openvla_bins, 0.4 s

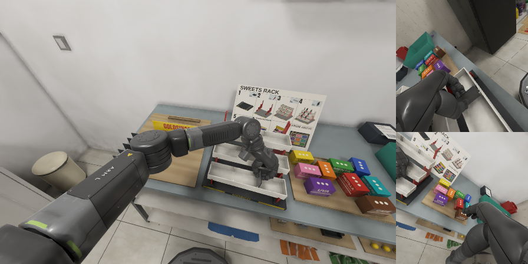R 490 209 245, 1 73 68, 38 -63 67, 96, tips 15 -12 123, 21 106 124, 4 106 125, -13 107 122, -28 104 102. L 242 170 564, -3 76 65, -91 -29 29, 5, tips 17 -39 122, 20 -59 123, 5 -58 121, -10 -40 66, -21 -39 59. Base. Camera 613, 0 -73 -68

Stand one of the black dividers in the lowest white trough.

128 128 128 128 128 128 255 128 128 128 128 128 128 128 128 128 128 128 128 128 128 128 128 128 128 128 128 128 45 126 133 129 129 124 128 128 122 129 128 128 128 128 128 128 128 128 128
